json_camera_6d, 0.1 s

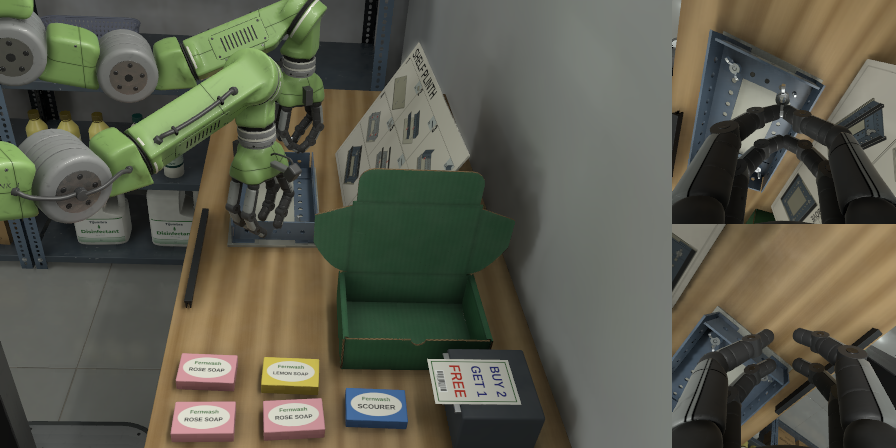R -124 -4 1145, -1 84 54, -66 41 -64, 19, tips 18 -18 147, 18 17 147, -18 17 147, -18 -17 146. L -77 -160 1330, -7 79 61, 89 -23 40, 0, tips 18 4 146, 18 -9 146, -18 -5 145, -18 4 145. Base. Camera 791, 6 -79 -61
{"right": {"position": [-0.124, -0.004, 1.145], "rotation": [0.754, 0.360, -0.550, -0.657, 0.405, -0.636], "gripper": 0.019, "thumb": [0.018, -0.018, 0.147], "index": [0.018, 0.017, 0.147], "middle": [-0.018, 0.017, 0.147], "ring": [-0.018, -0.017, 0.146]}, "left": {"position": [-0.077, -0.160, 1.330], "rotation": [-0.453, -0.566, 0.689, 0.889, -0.229, 0.396], "gripper": 0.000, "thumb": [0.018, 0.004, 0.146], "index": [0.018, -0.009, 0.146], "middle": [-0.018, -0.005, 0.145], "ring": [-0.018, 0.004, 0.145]}, "base": [0.000, 0.000, 0.000]}

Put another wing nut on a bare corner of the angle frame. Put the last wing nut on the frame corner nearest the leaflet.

{"right": {"position": [-0.124, -0.004, 1.145], "rotation": [0.754, 0.360, -0.550, -0.657, 0.406, -0.635], "gripper": 0.019, "thumb": [0.019, -0.017, 0.146], "index": [0.018, 0.017, 0.147], "middle": [-0.018, 0.017, 0.146], "ring": [-0.018, -0.017, 0.146]}, "left": {"position": [-0.078, -0.159, 1.331], "rotation": [-0.124, -0.612, 0.781, 0.990, -0.029, 0.135], "gripper": 0.000, "thumb": [0.018, -0.022, 0.130], "index": [0.018, 0.030, 0.117], "middle": [-0.018, 0.030, 0.119], "ring": [-0.018, -0.032, 0.118]}, "base": [0.000, 0.000, 0.000]}
